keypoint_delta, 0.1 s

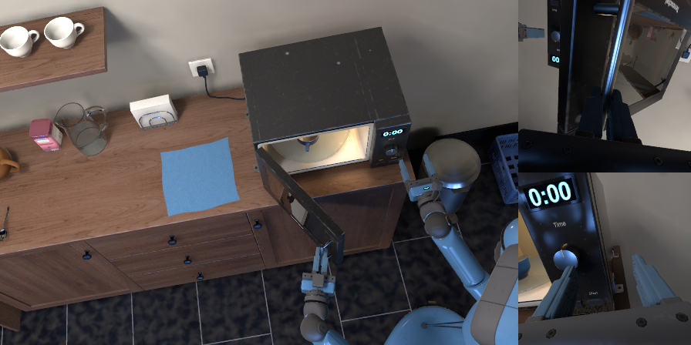R 318 1612 804, -20 0 98, 98 -1 20, 69. L 9 1588 505, 15 0 99, -99 0 15, 12. Camera 2613, -10 89 44, 99 11 0

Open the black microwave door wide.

R499501501500501501500500501 L448501480504500499481500504
